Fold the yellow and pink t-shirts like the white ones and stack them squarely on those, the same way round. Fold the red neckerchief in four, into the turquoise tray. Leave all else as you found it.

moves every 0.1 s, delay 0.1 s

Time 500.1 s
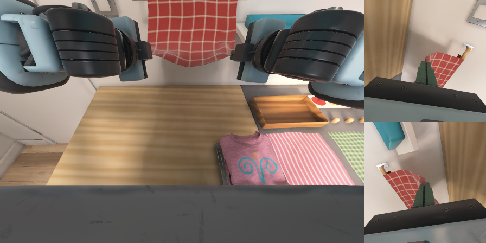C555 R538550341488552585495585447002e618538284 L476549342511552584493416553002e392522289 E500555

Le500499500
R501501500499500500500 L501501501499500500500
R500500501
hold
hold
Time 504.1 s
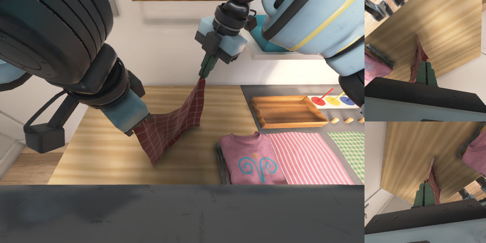C555 R517563337476597505569521430002e593536299 L473562293495597524430479568002e399513291 E500555

hold
hold
hold
hold
hold
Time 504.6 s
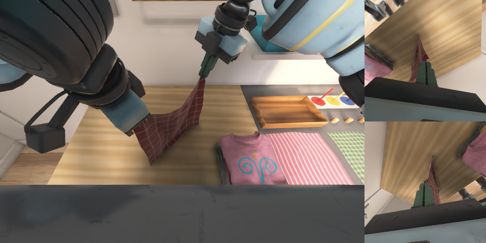C555 R517563337476597505569521430002e593536299 L473562293495597524430479568002e399513291 E500555

hold
hold
hold
hold
hold
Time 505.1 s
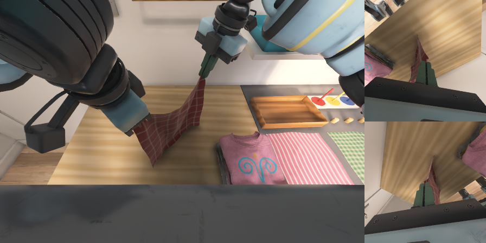C555 R517563337476597505569521430002e593536299 L473562293495597524430479568002e399513291 E500555

hold
hold
hold
R500499503500500499500 L497499500499500500500
R499499506500500497500 L493498501497500500500
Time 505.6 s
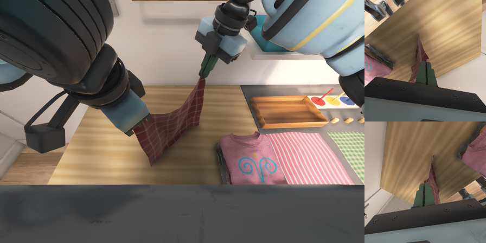C555 R517563337476597505569520430002e593536299 L473562293495597524430479568002e399513291 E500555

R496500510500500495500 L488499503496500500500
R493502514500500495500 L484502506495500500500
R488508516500501496500 L482509510496499499500
R484515516499500498500 L482516513497499499500
R482520515499500499500 L482520515
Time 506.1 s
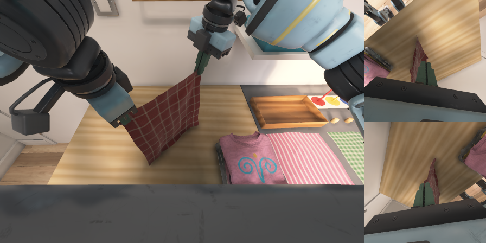C555 R512566345483599504570515430002e583535303 L465565297496599516429486569002e390519287 E500555

R483520515500500499500 L483520516
R483519515 L483518515
R483518515501500501500 L483518514501500501500
R483518515502500502500 L484518514502500501500
R484518515502500502500 L485518515502500502500
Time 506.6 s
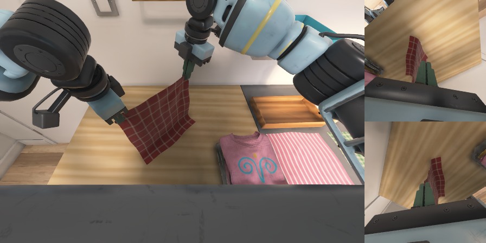C555 R503577353483598505570515430002e572539305 L456576305495598517429485569002e382527283 E500555

R485519515502501502500 L484518515503500503500
R485518515503501503500 L484518515503500503500
R485519514504500504500 L485519514503500503500
R485520514504500504500 L486519514504500504500
R485520514505500504500e493509499 L486520513505500505500
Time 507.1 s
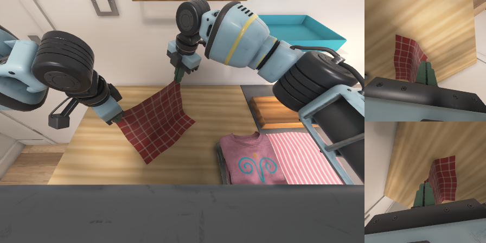C555 R496586360478597509569522431002e566544305 L448585313490597522430478568002e379532281 E500555

R486519514506500505500e496509500 L486520513506499505500e498506498
R486519513506501507500 L486521513506499506500
R487520513506501507500 L487520514506500506500
R487521514506501506500 L487520514506500506500
R487520514506500506500 L486520513506499506500
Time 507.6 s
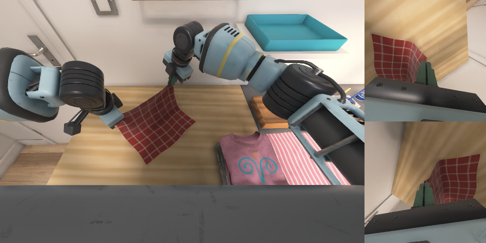C555 R487598368467592520564537433002e561551304 L440596321479592533433462564002e378537281 E500555

R487518512505500505500 L487519511505499505500
R489516510505500504500 L490516510504500504500
R493512507504500503500 L493511507503500503500
R496507505502501502500 L496506505502500502500
L498503502
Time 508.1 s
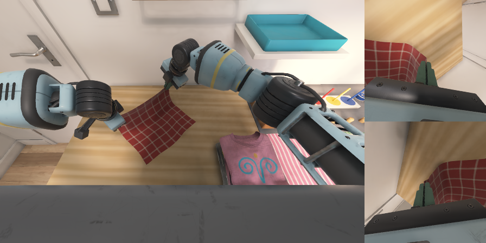C555 R482605373461588527561546436002e558557303 L435604325473588538436454561002e378541281 E500555

L499501500501500500500
R500500500
hold
hold
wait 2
R502500498 L502500498
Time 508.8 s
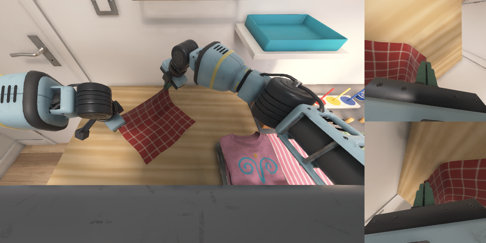C555 R482605373461588527561547436002e558557303 L435604325473588539436453561002e377541280 E500555

R505500496 L505500496
R510501492501500501500 L510500492500500501500
R513501488 L513501488501500501500
R517501485501500502500 L516501485501500501500e513499511
R518501483501499502500 L518502483501500502500
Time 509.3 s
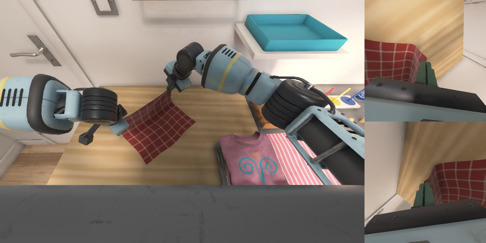C555 R487606369460587528560548436002e565558303 L439604321472587540436452560002e380542283 E500555

R518503483502500502500 L519503483502500502500
R518505483502500502500 L518506483502500502500
R518508482502500502500e531505492 L517508483502500502500
R517510483502500502500 L517510483502500503500
R516512484502500503500 L517512484503500503500e527505517
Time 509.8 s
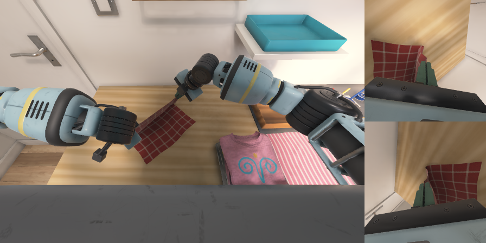C555 R497609359457584532558553439002e586563299 L450608311468584544439447558002e392546292 E500555

R516514485502500503500 L517514484502500502500e529499517
R516514486503500503500 L516514485502500502500e531498516
R515515486503500503500 L515515485502499503500e533498516
R514518486502500502500 L514517486503499503500e535500515
R513519487502500502500 L513518487503500502500e534504511
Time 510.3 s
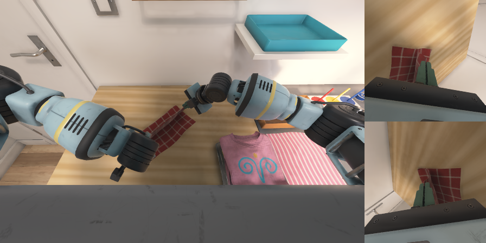C555 R505617351453580536555559441002e598569292 L458616303464580547441441555002e409546301 E500555

R511521489502500502500 L511520489502500502500e528510508
R509521491502500503500 L509521491502500502500
R507521493502500502500 L507521492502500502500
R505518495502500502500 L506518495501500502500
R503513497 L504513497
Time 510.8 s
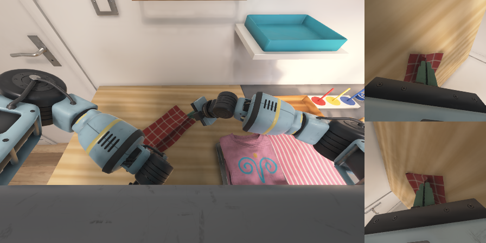C555 R510628346449577539553563444002e604575286 L463627298461577550443436552002e422554303 E500555

R502508499 L502509498501500500500
R501504500 L500504499501500500500
hold
L500500500
hold
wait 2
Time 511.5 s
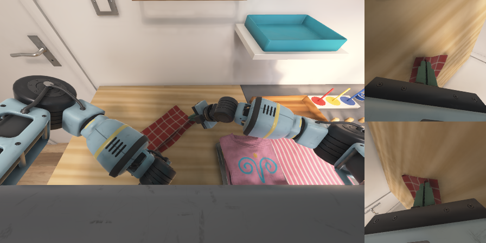C555 R511630345449577539553564444002e604576285 L463629298460576551443436552002e423556303 E500555

L499498501
L497496503
L495494505499500500500
L493491507499500499500
L492488508499500499500
R500499500 L490486509499500499500
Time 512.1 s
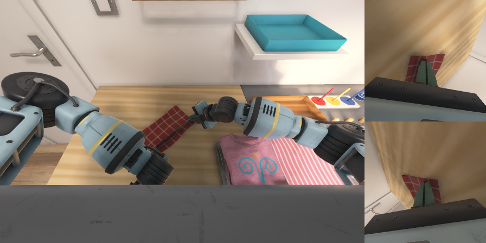C555 R511630345449577539553564444002e604576285 L462627300461577550443437552002e419553303 E500555

L489484510498500498500e480479496
R500499500 L490484510498500497500
L492487508498500498500
L495494504
L502503497501500501500
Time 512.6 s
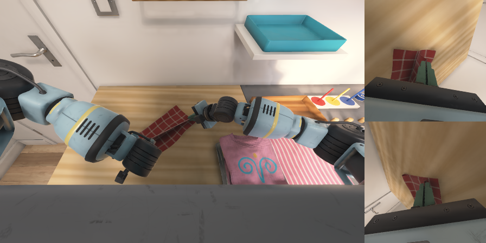C555 R510630345449577539553564444002e604576285 L457619305464580548441441555002e409543301 E500555

L508511491502500503500
R502501500 L511516488502500503500
L510517490502499503500
L507516493502499502500
R501500500 L504515495
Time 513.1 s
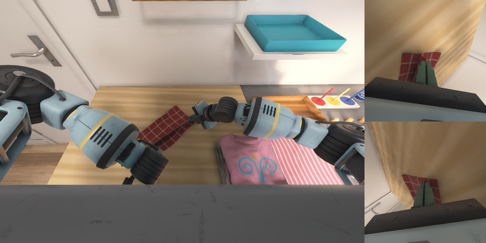C555 R511630345449577539553564444002e604576285 L461625301460577550443437552002e419552303 E500555

L502511497
L502506498
L501503500
L500501500
hold
